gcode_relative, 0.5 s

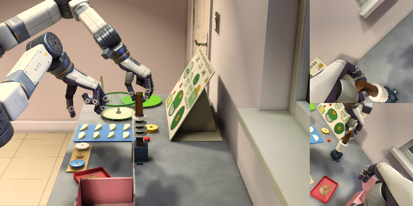R 448 -125 267, 0 0 -100, 90 43 0, 58, tips 15 10 124, 24 83 126, 7 83 125, -10 40 66, -21 39 59. L 598 101 228, 0 0 -100, -99 14 0, 17, tips 15 -32 124, 24 -64 125, 7 -63 125, -10 -43 56, -22 -42 51. Base. Camera 622 -1368 736, 2 94 -34, 100 -2 0

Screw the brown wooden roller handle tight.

T2 G91 G1 X0.6 Y0.7 Z-0.1 A0.4 B-0.2 C-42.1 S1.9
